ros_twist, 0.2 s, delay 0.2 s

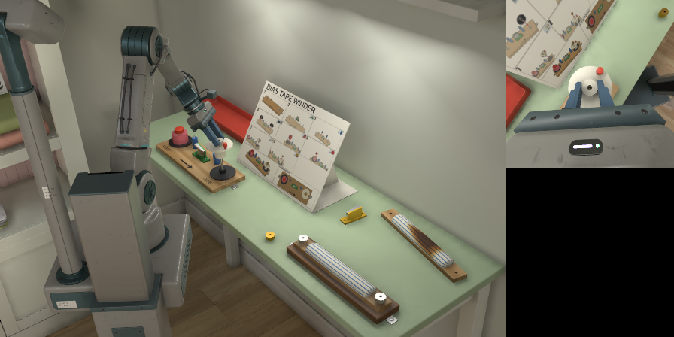R 481 -205 154, -16 -50 -85, -95 31 0, 29. Base. Camera -1304 -386 1141, 85 4 -53, 0 -100 -6

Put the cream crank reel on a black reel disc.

twist: {linear: {x: 0.002, y: -0.005, z: -0.010}, angular: {x: 0.00, y: 0.00, z: 0.00}}
gripper: {position: 0.019}
cmd_vel: {linear: {x: 0.000, y: 0.000}, angular: {z: 0.00}}
